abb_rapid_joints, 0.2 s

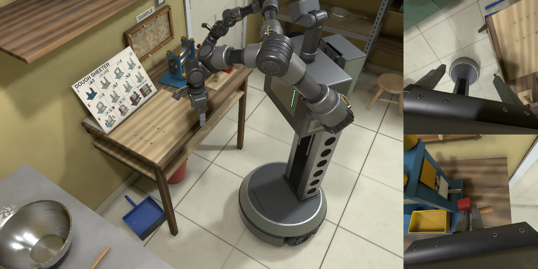R joints 73 120 -97 106 -29 -13 -70, 261 -788 106, 51 -40 -76, -61 -79 0, 7. L joints 142 -9 -136 83 -38 57 -172, 528 7 328, 0 0 -100, 0 -100 0, 110. Torso joints 687. Base. Camera 772 918 1213, -18 -66 -73, -95 32 -5
T_ROB_R: MoveAbsJ [72.5,120.2,-97.1,105.6,-28.5,-13.0,-70.5], vmax, fine, tool0;
T_ROB_R: g_MoveTo 7.0;
T_ROB_L: MoveAbsJ [142.4,-8.8,-135.9,83.2,-38.3,56.9,-172.4], vmax, fine, tool0;
T_ROB_L: g_MoveTo 110.0;
Set_torso [686.9];
Set_base [0.0,0.0,0.0];

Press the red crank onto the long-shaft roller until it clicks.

T_ROB_R: MoveAbsJ [77.3,116.4,-105.5,100.7,-20.5,-19.8,-69.3], vmax, fine, tool0;
T_ROB_R: g_MoveTo 0.5;
T_ROB_L: MoveAbsJ [142.4,-8.7,-135.9,83.5,-38.3,56.8,-172.4], vmax, fine, tool0;
